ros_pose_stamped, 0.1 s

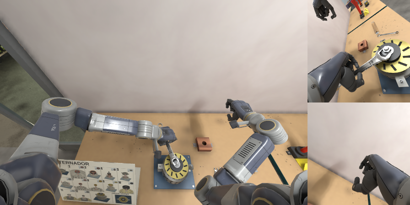R 494 -391 306, 40 1 -91, 91 -1 40, 17, tips 17 24 107, 17 69 108, 6 43 74, -10 40 66, -21 39 60. L 375 -74 172, 3 -1 -100, -30 95 -1, 6, tips 18 -31 107, 18 -61 109, 6 -44 66, -10 -42 59, -21 -41 53. Base. Head 0 50. Camera 111 -1 838, 64 0 -77, 0 -100 0
right_pose: {position: {x: 0.4942, y: -0.3914, z: 0.3056}, orientation: {x: 0.694, y: 0.690, z: 0.149, w: 0.144}}
right_gripper: {position: 0.0167}
right_thumb: {thumb_x: 0.0174, thumb_y: 0.0245, thumb_z: 0.1066}
right_index: {index_x: 0.0173, index_y: 0.0690, index_z: 0.1079}
right_middle: {middle_x: 0.0065, middle_y: 0.0432, middle_z: 0.0741}
right_ring: {ring_x: -0.0097, ring_y: 0.0400, ring_z: 0.0662}
right_little: {little_x: -0.0210, little_y: 0.0387, little_z: 0.0599}
left_pose: {position: {x: 0.3754, y: -0.0738, z: 0.1721}, orientation: {x: -0.152, y: 0.988, z: -0.005, w: 0.013}}
left_gripper: {position: 0.0062}
left_thumb: {thumb_x: 0.0179, thumb_y: -0.0311, thumb_z: 0.1068}
left_index: {index_x: 0.0181, index_y: -0.0609, index_z: 0.1086}
left_middle: {middle_x: 0.0064, middle_y: -0.0438, middle_z: 0.0659}
left_ring: {ring_x: -0.0101, ring_y: -0.0419, ring_z: 0.0588}
left_little: {little_x: -0.0214, little_y: -0.0409, little_z: 0.0535}
base: {forward: 0.0000, left: 0.0000, turn_left: 0.000}
head: {pan: 0.001, tilt: 0.872}

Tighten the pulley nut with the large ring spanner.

right_pose: {position: {x: 0.4940, y: -0.3911, z: 0.3059}, orientation: {x: 0.694, y: 0.690, z: 0.148, w: 0.144}}
right_gripper: {position: 0.0170}
right_thumb: {thumb_x: 0.0173, thumb_y: 0.0244, thumb_z: 0.1066}
right_index: {index_x: 0.0178, index_y: 0.0690, index_z: 0.1077}
right_middle: {middle_x: 0.0065, middle_y: 0.0432, middle_z: 0.0737}
right_ring: {ring_x: -0.0097, ring_y: 0.0403, ring_z: 0.0656}
right_little: {little_x: -0.0207, little_y: 0.0386, little_z: 0.0599}
left_pose: {position: {x: 0.3717, y: -0.0758, z: 0.1731}, orientation: {x: -0.152, y: 0.988, z: -0.005, w: 0.013}}
left_gripper: {position: 0.0000}
left_thumb: {thumb_x: 0.0174, thumb_y: -0.0337, thumb_z: 0.1045}
left_index: {index_x: 0.0190, index_y: -0.0558, index_z: 0.1061}
left_middle: {middle_x: 0.0064, middle_y: -0.0438, middle_z: 0.0660}
left_ring: {ring_x: -0.0102, ring_y: -0.0419, ring_z: 0.0588}
left_little: {little_x: -0.0209, little_y: -0.0408, little_z: 0.0536}
base: {forward: 0.0001, left: 0.0000, turn_left: 0.000}
